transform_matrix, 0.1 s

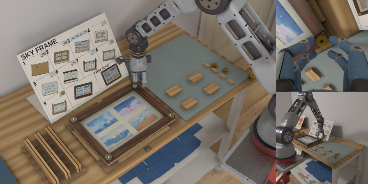R 867 79 859, 0 0 -100, 76 -65 0, 27, tips 18 -21 146, 18 22 147, -18 20 146, -18 -20 146. Base. Camera 155 914 1919, 45 -53 -72, -76 -65 0
matrix: 0.650 0.760 0.000 0.867 0.760 -0.650 0.001 0.079 0.001 -0.001 -1.000 0.859; gripper: 0.027; thumb: 0.018 -0.021 0.146; index: 0.018 0.022 0.147; middle: -0.018 0.020 0.146; ring: -0.018 -0.020 0.146
base: 0.000 0.000 0.000

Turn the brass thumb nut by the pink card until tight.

matrix: 0.200 0.980 0.000 0.875 0.980 -0.200 0.001 0.074 0.001 -0.001 -1.000 0.859; thumb: 0.018 -0.022 0.147; middle: -0.018 0.021 0.147; ring: -0.018 -0.021 0.147
